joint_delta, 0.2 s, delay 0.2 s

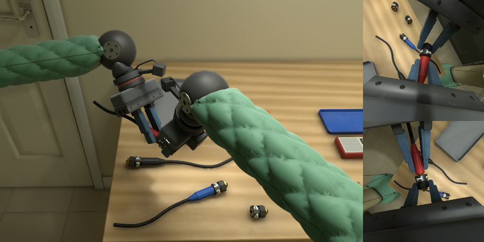R joints -40 104 47 123 107 -66 -17, 641 -386 994, 23 32 -92, 85 -52 3, 26. L joints 88 4 -80 83 119 -75 141, 668 -339 995, -43 -49 -76, -86 48 18, 20. Torso joints 537. Camera 143 -489 1545, 72 12 -68, 17 -98 1

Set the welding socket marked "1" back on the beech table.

R501499500500497501506491 L491468500427593406567480
